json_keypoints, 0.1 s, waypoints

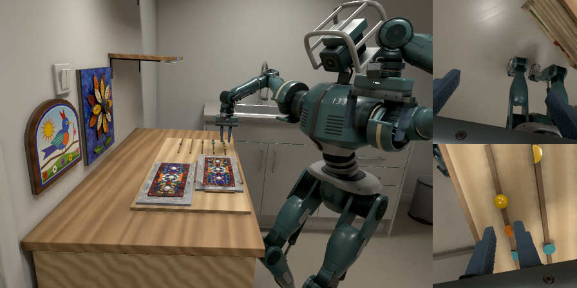R 196 -472 59, 0 1 -100, 85 -53 0, 24. L 329 292 307, 0 0 -100, 0 -100 0, 110. Base. Camera 995 629 449, -54 -79 -29, -84 55 5
{"right": {"points": [195.3, -473.6, 178.7, 176.7, -460.3, 58.8, 214.4, -483.9, 58.6]}, "left": {"points": [329.1, 292.2, 427.3, 329.1, 227.1, 307.4, 329.1, 357.1, 307.3]}, "base": [0.0, 0.0, 0.000]}

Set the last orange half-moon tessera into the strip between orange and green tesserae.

{"right": {"points": [189.6, -482.9, 175.4, 170.7, -470.1, 55.5, 208.4, -493.7, 55.3]}, "left": {"points": [329.7, 292.7, 427.0, 329.7, 227.6, 307.0, 329.6, 357.6, 307.0]}}
